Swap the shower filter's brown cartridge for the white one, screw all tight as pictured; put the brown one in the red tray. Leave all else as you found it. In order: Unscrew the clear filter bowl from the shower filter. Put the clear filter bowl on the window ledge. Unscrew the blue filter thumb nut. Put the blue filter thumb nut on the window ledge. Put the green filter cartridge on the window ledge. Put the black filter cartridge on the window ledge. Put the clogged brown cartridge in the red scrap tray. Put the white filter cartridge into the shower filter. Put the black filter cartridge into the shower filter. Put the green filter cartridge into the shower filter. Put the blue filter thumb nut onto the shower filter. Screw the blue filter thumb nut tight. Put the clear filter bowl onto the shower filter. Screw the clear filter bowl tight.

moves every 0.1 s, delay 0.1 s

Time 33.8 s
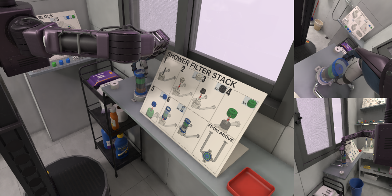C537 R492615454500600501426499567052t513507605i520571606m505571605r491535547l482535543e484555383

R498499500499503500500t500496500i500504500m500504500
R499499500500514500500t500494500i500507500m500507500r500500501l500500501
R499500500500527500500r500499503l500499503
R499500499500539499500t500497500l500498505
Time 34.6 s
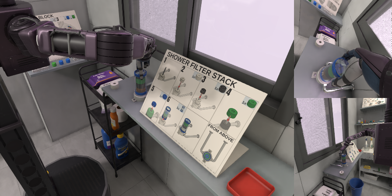C537 R492615454500600499494501600067t513499605i520579606m505579605r491534553l481534547e479551371

R498499501500539500500r500500502l500500501
R499499501500540500500l500500501
R500499501501544500500l500500501
R500500501501549500500l500500501
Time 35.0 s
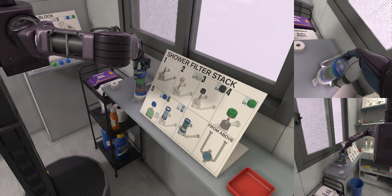C537 R491615454500600499549501587067t513499605i520579606m505579605r491534555l482533548e478551369

R500500501500551499500l500500501e512503531
R500500502500552499500e515493542
R499499503499552500500e514469557
R498499502499551501500l501500501e506445571
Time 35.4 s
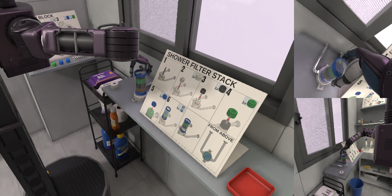C537 R491615454499600501595500531067t513499605i520579606m505579605r491534556l482533549e483552380

R500499500498552499500e496442575
R502498498498553499500e489455568
R501498498499553499500e487472556
R500498499499552500500e487483547
